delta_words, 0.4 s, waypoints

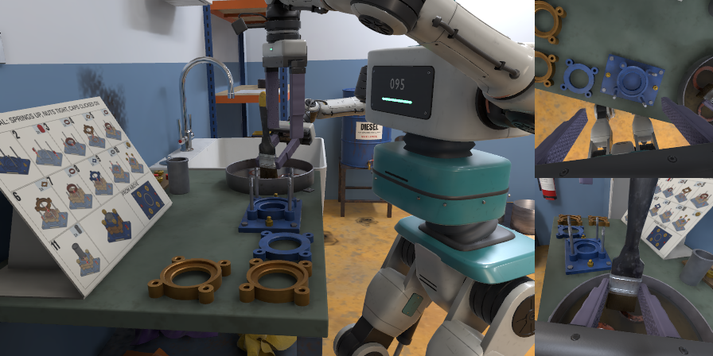R -1 259 1083, -47 43 -77, -86 -2 52, 50. L 31 127 834, 0 100 0, -30 0 95, 128. Base. Camera 331, -1 27 96, 100 2 0

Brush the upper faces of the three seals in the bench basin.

R left 49 down 1 away 28 tipnear 2 tipright 3 close 10 L left 1 away 1 tipaway 0 B500500500
